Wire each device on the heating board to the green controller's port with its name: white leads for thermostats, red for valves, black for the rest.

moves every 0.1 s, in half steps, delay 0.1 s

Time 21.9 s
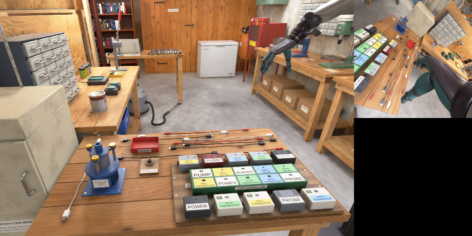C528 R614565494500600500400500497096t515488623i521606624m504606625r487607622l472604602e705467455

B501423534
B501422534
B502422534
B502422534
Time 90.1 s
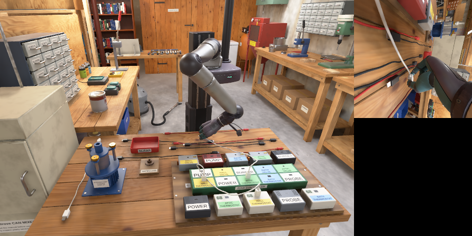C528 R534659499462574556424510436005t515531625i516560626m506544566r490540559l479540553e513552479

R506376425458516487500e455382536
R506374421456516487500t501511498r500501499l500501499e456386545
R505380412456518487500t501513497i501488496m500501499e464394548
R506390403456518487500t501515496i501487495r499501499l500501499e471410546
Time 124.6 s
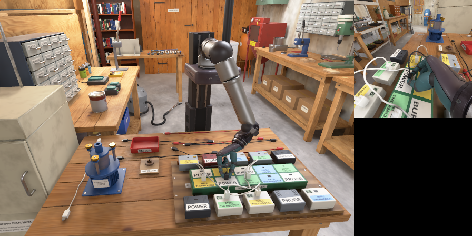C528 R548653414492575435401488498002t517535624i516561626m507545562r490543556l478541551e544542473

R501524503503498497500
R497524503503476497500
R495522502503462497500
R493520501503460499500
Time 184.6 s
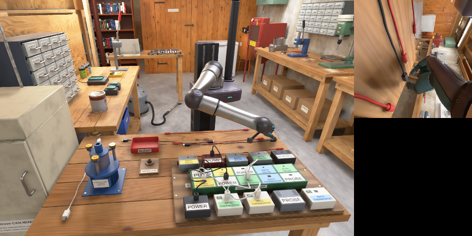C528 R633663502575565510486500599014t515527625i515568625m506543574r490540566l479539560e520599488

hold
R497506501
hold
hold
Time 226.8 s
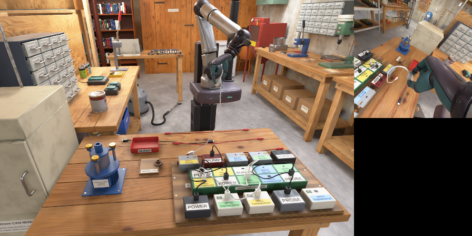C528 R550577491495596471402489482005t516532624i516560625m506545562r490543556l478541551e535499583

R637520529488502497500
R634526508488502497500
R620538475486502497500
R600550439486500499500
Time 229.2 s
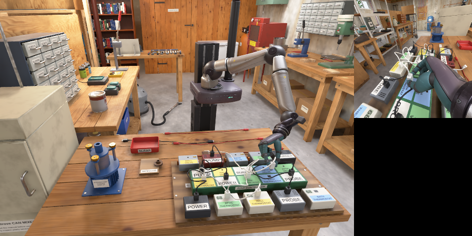C528 R594643418493571430402483493005t516532624i516560625m506545562r490543556l478541551e623554525

R499520502t501516495i502485495e512528503
Re510520506
hold
Re508512507
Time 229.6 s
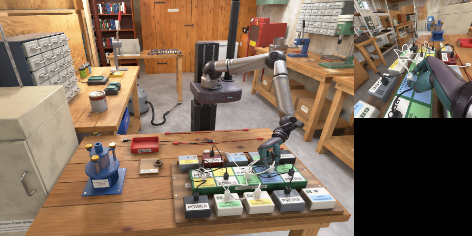C528 R594646418493571429402483493005t515533624i516560625m506545562r490543556l478541551e626560526

hold
Re508512507
hold
hold
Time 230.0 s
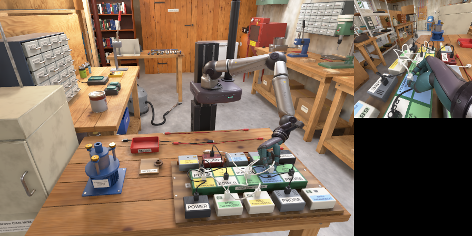C528 R594646418493571430402483493005t515533624i516560625m506545562r490543556l478541551e627562527

R497498501
hold
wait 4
R495498502
hold
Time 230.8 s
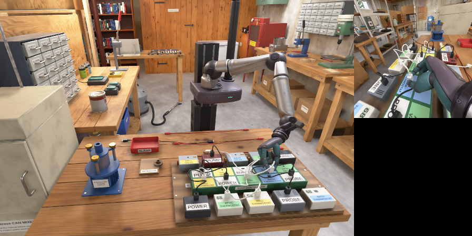C528 R594646418493571430402483493005t515533624i516560625m506545562r490543556l478541551e628562527

hold
hold
R497502501500502494500
R497506501498504488500e501506498
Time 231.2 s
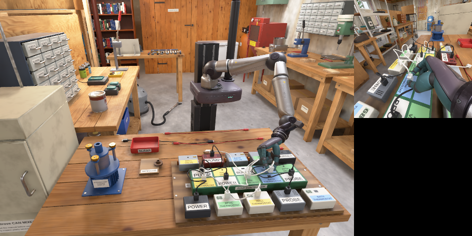C528 R594646418493571430402483493005t515533624i516560625m506545562r490543556l478541551e628562527

R497510501
R497512501e509522506
R499514502e510528506
R499516502e509528504
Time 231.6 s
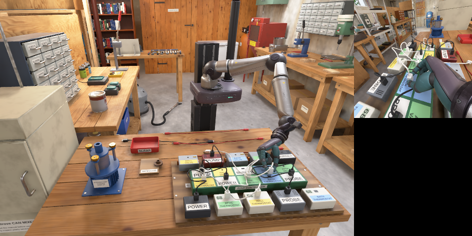C528 R594648418495570429401487495005t515533624i516560625m506545562r490543556l478541551e628564528

R497510501e506518502
Re502508501
R497502501
Re505514504
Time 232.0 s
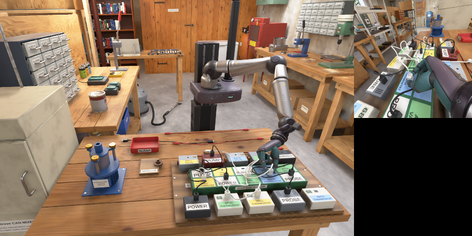C528 R594650418495570429401487495005t516533624i516560625m506545562r490543556l478541551e629567528

hold
hold
Re504512501
hold
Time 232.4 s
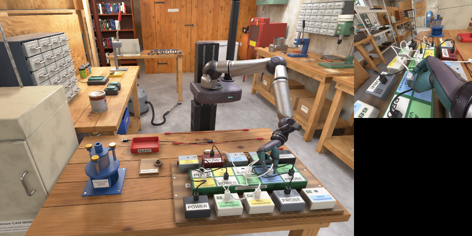C528 R594650418495570429401487495005t516533624i516560625m506545562r490543556l478541551e630568529

hold
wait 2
R497502501499500502500t502525490i505475489m500500501r500500501l500500501
R497502501500500504500t504537482i507464480e505516504
R499510502t505538481i508463479e508526507
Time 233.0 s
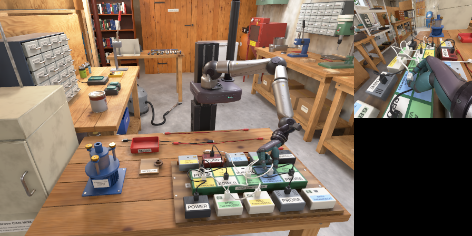C528 R594650418495570429401487495004t516533624i516560625m507545562r490543556l478541551e631569530

R499518502499502502500r500500499e507536503
R499526504500510500500l500500499e504538500
R501526503500518500500t504538481i508463479e501544492
R501528503503522499500e496538483
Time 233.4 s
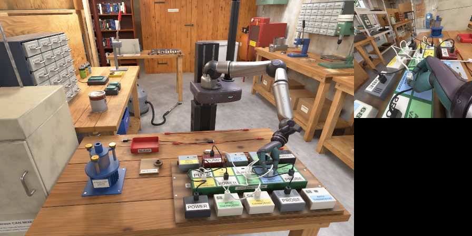C528 R594651418492570429401485496003t517534624i516560625m507545563r490543556l478541551e632573531

R502528501503518499500
R497528501503500499500e503528503
R493526501502478501500e513530522
R489526500502462501500e519530540
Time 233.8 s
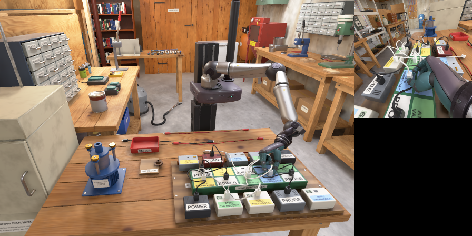C528 R595653418486569429401486505002t519537623i516562626m507545563r490542556l478541551e632577530

R489516500502460501500e516528535
R492506499503480499500e509516521
R494496498503504499500e500502500
R497490497501518498500
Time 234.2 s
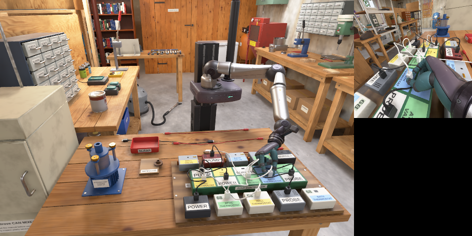C528 R594654418500570428402485485002t521536623i515562625m507545563r490542556l478541551e635581536

R497488497501518498500
R496488499
R494490500500506500500
R494490500
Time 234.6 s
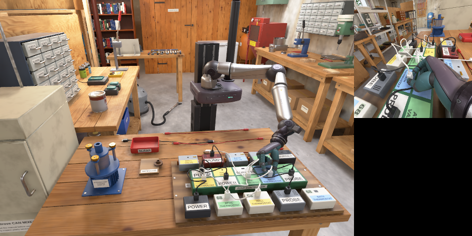C528 R594653418494571429401486494002t518536623i515562626m507545563r490542556l478541551e634580535

hold
hold
R497498503500500500500
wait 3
R497498501500500500500
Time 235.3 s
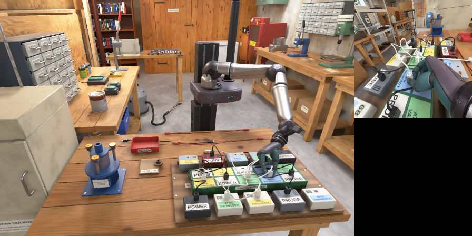C528 R594653418494571430401486494002t518536623i515562626m507545563r490542556l478541551e634580535

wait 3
Rt502536481i508460478m500500499r500501500
R497496501t501531484i507464482m500500501r500500501l501500501
R494492500497502501500t499515494i504481492m500500502r500498503
R494490500t497496500i500499499m500499507r500498506l501498504
Rt497491501i500505500m500499510r500498508l501498507
Rt497491501i499507500r500499507
Rt498493500i499506500
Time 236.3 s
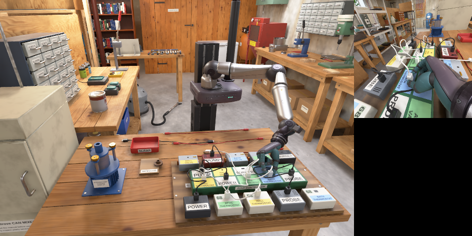C528 R594652418493570429401486495007t516531624i516563625m507544569r490541562l479540555e634580535

Rt499497500i499502500r500500502l500500502
Rt500501500m500500501
Ri500499500
hold
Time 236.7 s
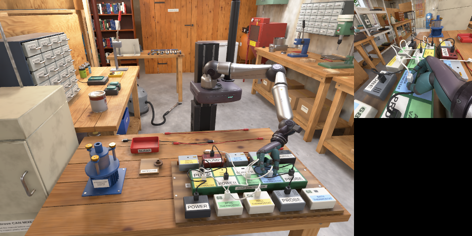C528 R594652418493570429401485495014t515526624i515568625m507544574r490540566l479539559e634580535

R498490510
R500476522
R493454540502496501500
R483438558506488500500
R455436575512478503500
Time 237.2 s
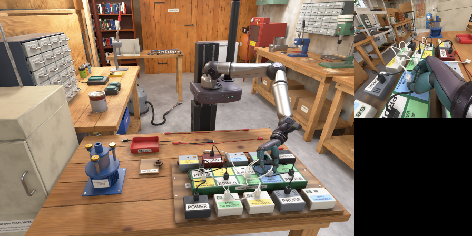C528 R594649421493570429401485495013t515527624i515567625m507543574r490540566l479539559e635577538

R425448586518466503500
R398466593522458504500
R387482595524454505500
R385492594524452505500
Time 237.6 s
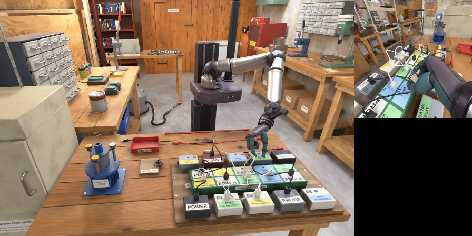C528 R586640432502575434403485480013t515527624i515567625m507543574r490540566l479539559e635561546

R385496594524452505500e471446469
R383496593524452505500e469460449
R385498594526452506500e462474429
R387502595526454506500e452488405
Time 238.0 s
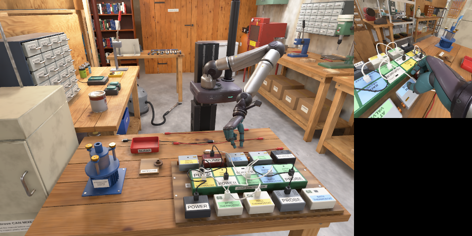C528 R565639450517585450415487449013t515527624i515567625m507543574r490540566l479539559e630551542

R388510593525454503500e444506381
R398522584523454503500e436530363
R411538572521458502500e431554360
R435552554516466502500e437566382
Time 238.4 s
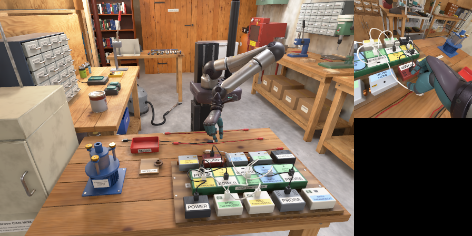C528 R546641467525592469433494426013t515527624i515567625m507543574r490540566l479539559e621551524

R458560535513476501500e457572414
R480558518e474560447
R491546507e486548471
R497530503500498500500e493530486
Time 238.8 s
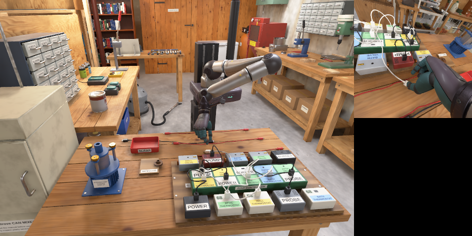C528 R538650474528594482446500416013t515527624i515567625m507543574r490540566l479539559e613563507

R497516501
hold
hold
hold
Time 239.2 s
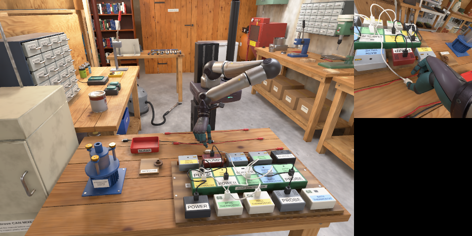C528 R537655475529594482447500415013t515527624i515567625m507543574r490540566l479539559e612566505

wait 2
R499518502
R500536504
R499550504501500498500
R499550504e494548487
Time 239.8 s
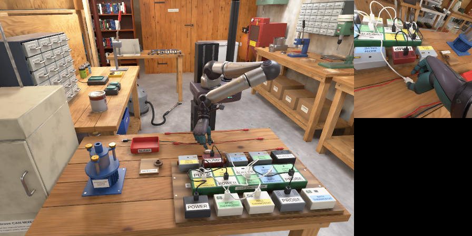C528 R538658475529594482447500415013t515527624i515567625m507543574r490540566l479539559e612568505

R497540501
R499528502
hold
hold
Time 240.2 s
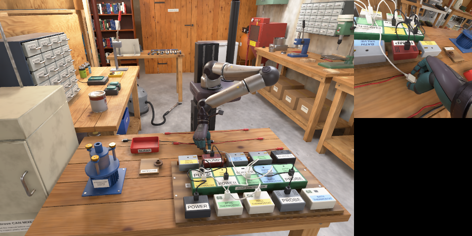C528 R538665475529594482447501415013t515527624i515567625m507543574r490540566l479539559e611575503

hold
R497500501
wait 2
Rt500505500i500495500
hold
Rt500505500i500495500
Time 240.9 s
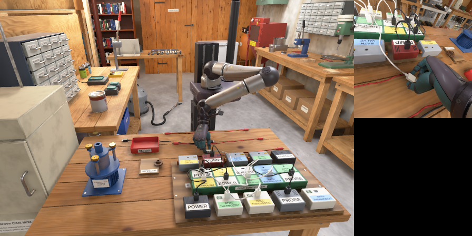C528 R538665475529594482447501415010t515529625i515565625m507543574r490540566l479539559e611576503

Rt500505500i500495500
Rt500505500i500495500
Rt501504499i501496499
Rt501509497i502490497m500500497r500500498l500500498
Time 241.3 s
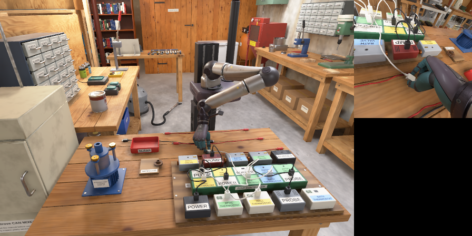C528 R538665475529594482447501415005t515532625i515562626m507544574r490540566l479539559e611576503

Rt502515494i503485494r500500497l501500497
Rm500500497
Rt501517494i502484494m500500497r500500497l501501497
R499498502m500500497r500500497
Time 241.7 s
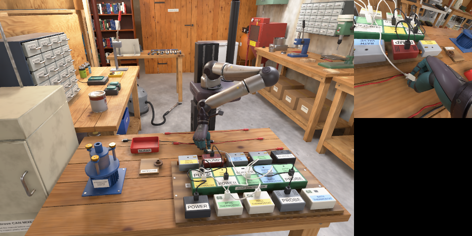C528 R538665475529594482447501415004t515533624i516561625m507544571r490540564l479539557e611576503

R499496502m500500497l500500498
R499488502t502516495m500500497r500500497l500500498
R497476501
R491466505502500505500m500500497r500501497l500501498
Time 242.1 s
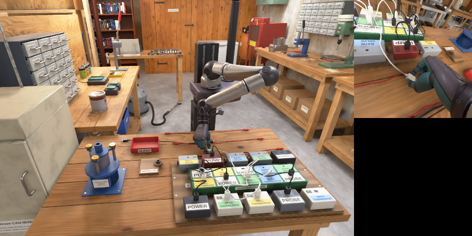C528 R538664475529594482447501415004t515533624i516561625m507544567r490540560l479540554e611575503

R480462513509500516500e521474523
R467468523517500528500m500500497r500501498l500501498e533484535
R455480532523500539500
R452496535526500543500
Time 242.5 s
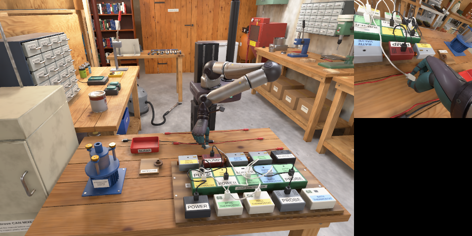C528 R534659477519597488447500415004t515533624i516561625m507544564r490541557l478541552e614571506

R454510533525500540500m500501499r499501499l500501499
R464524525520500532500
R476536516513500522500e520554519
R487540510r500502499
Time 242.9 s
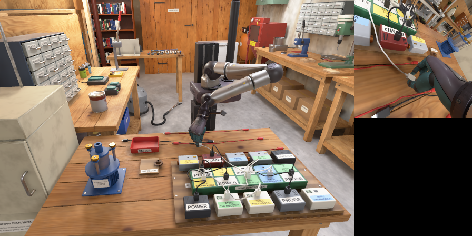C528 R526661483497600502447500415004t515533624i516561625m507545563r490542556l478542551e619574511

R493536506
R497526503
hold
hold
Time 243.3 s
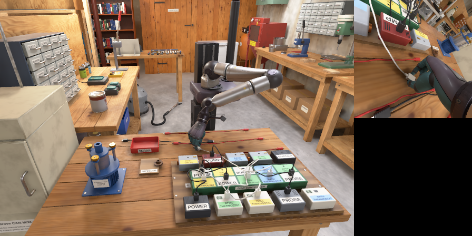C528 R525667484494600504447500415004t515533624i516561625m507545563r490543556l478542550e621581512

hold
hold
hold
hold
hold
R497500501
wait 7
Rt501512497i502489497
Rt500503499i500497499
R497502501t500499500i500501500
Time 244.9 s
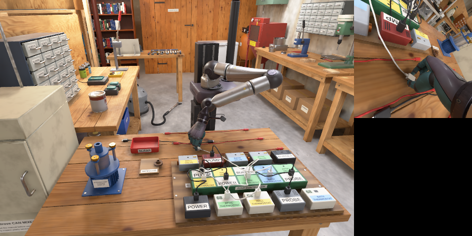C528 R525667483494600504447500415005t515533624i516561625m507545563r490543556l478542550e621582512

Rt500496500i500503500
Rt500494500i500505500m500500501
Rt500492500i500508500m500501504r500499502l500499501
R499502502t500492500i500509500m499500505r500498506l501498505
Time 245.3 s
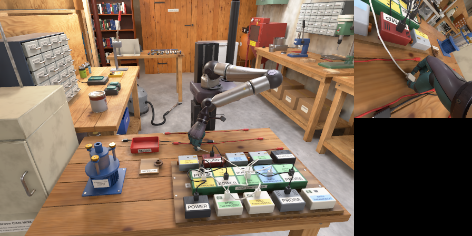C528 R525667483494600504447500415009t515530624i516563625m507545563r490543556l478542550e621582512

Rt500493500i499508500m499500506r500498504l501497505
Rt500494500i499506500m499499505r500498507l501498506
R499496502t500498500m500499506r500499506l500499505
R497488501t500507500i500495500m500499504r500499504
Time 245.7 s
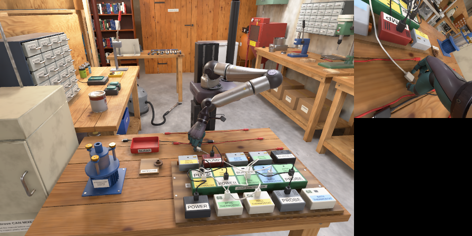C528 R525667483494600504447500415020t515523624i515572625m506545570r490541561l479539556e621582512

R497470501t501515498i502487498m500499499r500501499l500501499
R497456501t501518497i502483497m500500497r500500497l501501497
R499446502t500497501i500502501m500500501r500500501l501500501e501444507
R499448502t499490502m500500502r500500502l500500502e503446510
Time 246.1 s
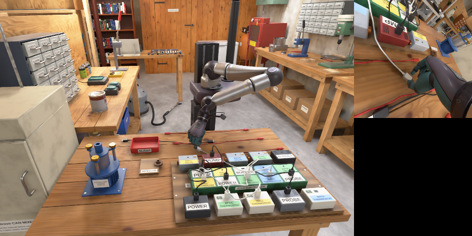C528 R525663484494600504447500415003t516535622i517562623m506543571r490541563l479540557e620577512

R499462504i498509502r500500502e501466509
Rm500500502r500500501l500500501
R497494501
Rm500500501
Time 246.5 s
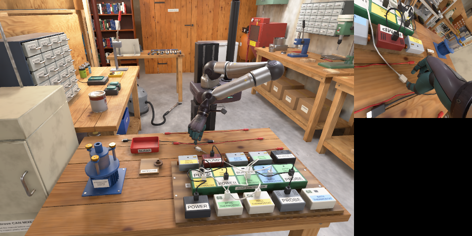C528 R525656484494600504447500415015t515526624i515569625m506543573r490540565l478539559e621571514

hold
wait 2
R498496499504502506500t500502500i500498500
R500492500510504513500t501507499i501494499m500500499r500500499l500500499
R503490499518506525500t500501500i500499500m500501500r500500501l501500500
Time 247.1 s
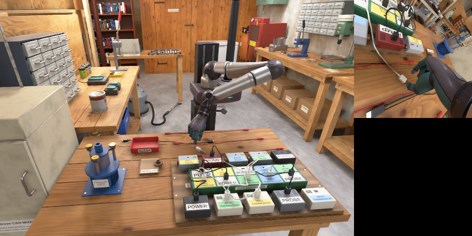C528 R525656484493600504446500416016t515525624i515569625m506543574r490540566l479539559e621570514

R505490498522506530500i500499500m500501500l500500501
R503490497522506532500t500498500m500500501r500500501l500500501
R503490497519504527500t500499500
R500494500518504525500
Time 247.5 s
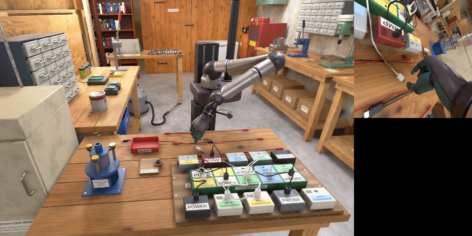C528 R525654484477596518443501418014t515527624i515567625m506544574r490540567l479539560e624562521

R499498502519504523500
R500496496517504526500e341322451
R503486486517502528500e326342450
R506482485518504531500e369404463
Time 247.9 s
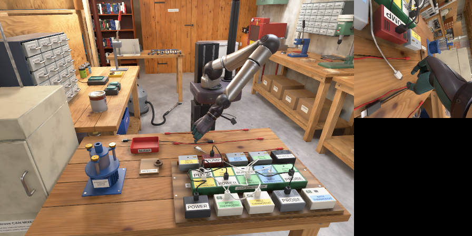C528 R525654484464589528441502420013t515527624i515567625m506543575r490540567l479539560e611540518

R506484491523506535500
R508490497525508536500
R508504497522508530500
R508520497518506520500
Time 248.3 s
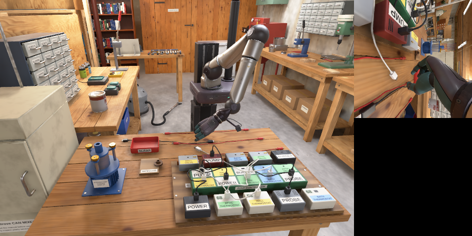C528 R526651482449576540438500422013t515527624i515567625m506543575r490540567l479539560e594529512

R506530496511502511500
R501532498
R498524499
hold
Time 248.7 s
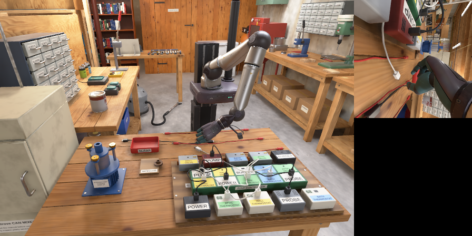C528 R527655481444569546437500423013t515527624i515567625m506543575r490540567l479539560e595536508

hold
hold
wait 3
R497518503498500499500
R497538503
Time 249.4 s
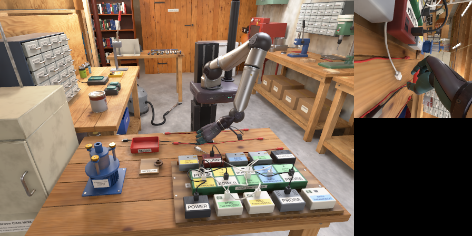C528 R527656481444570546437500423013t515527624i515567625m506543575r490540567l479539560e596537507

R497552503
R499552502498502499500
R499540502
R497526501
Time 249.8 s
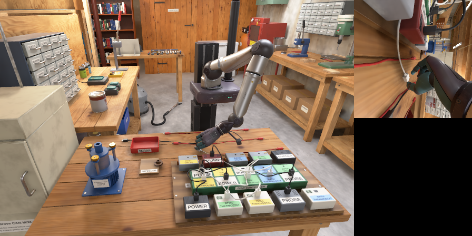C528 R527664481445570545436500423013t515527624i515567625m506543575r490540567l479539560e599544504

R497512501
hold
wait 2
Rt500505500i500495500
hold
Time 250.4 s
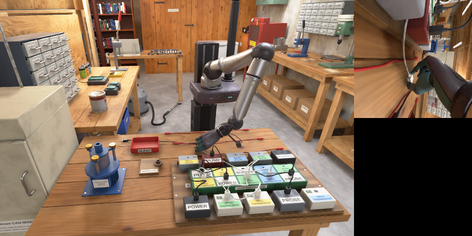C528 R527667481445570545436500423013t515527624i515567625m506543575r490540567l479539560e599548503

Ri500495500
Rt500504500i500495500
Rt500504500i501495500
Rt500503499i500496499m500500499r500500499
Rt501508497i502491496m500500497r500500497l500500498
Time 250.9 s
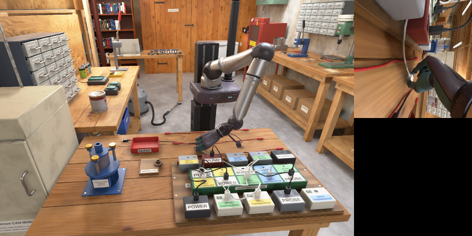C528 R527667481445570545436500423006t515531625i515561626m506543575r490540567l479539560e599548503

Rt501514495i502486494l501500497
Rt502515495m500500497r500500497
Rt502515495m500500497r500500497l501501497
Ri502487496m500500497r500500497
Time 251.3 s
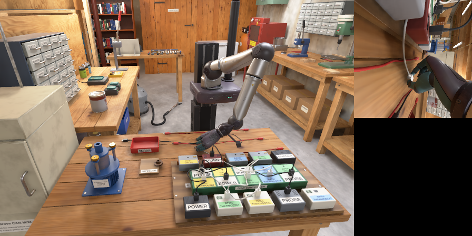C528 R527667481445570545436500423005t515532624i516560625m506544572r490540564l479539557e599548503

R497496501m500500497r500500497l500500498
R499486502m500500497r500500497l500500498
R500470500e489470511
R507446494493502497500i502485495m500500497r500501497l500501498e482444523
